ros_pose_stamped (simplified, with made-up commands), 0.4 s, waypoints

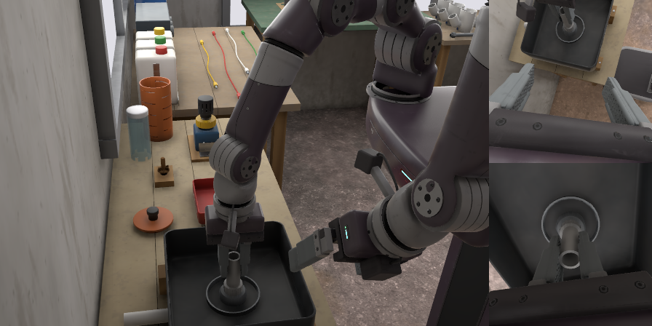R 440 55 101, 0 0 -100, 100 -3 0, 24. L 338 241 267, 31 -53 -79, -95 -12 -29, 94. Base. Camera 548 732 729, -15 -84 -51, -99 16 2
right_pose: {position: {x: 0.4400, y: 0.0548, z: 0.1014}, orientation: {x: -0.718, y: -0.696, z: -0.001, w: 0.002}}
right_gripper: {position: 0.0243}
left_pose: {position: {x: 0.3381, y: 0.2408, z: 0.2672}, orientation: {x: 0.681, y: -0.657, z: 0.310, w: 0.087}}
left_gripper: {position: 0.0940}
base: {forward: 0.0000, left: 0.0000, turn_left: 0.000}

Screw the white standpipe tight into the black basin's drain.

right_pose: {position: {x: 0.4404, y: 0.0535, z: 0.1023}, orientation: {x: -0.917, y: -0.399, z: 0.000, w: 0.001}}
right_gripper: {position: 0.0183}
left_pose: {position: {x: 0.3381, y: 0.2406, z: 0.2673}, orientation: {x: 0.681, y: -0.658, z: 0.310, w: 0.086}}
base: {forward: -0.0002, left: -0.0007, turn_left: 0.000}
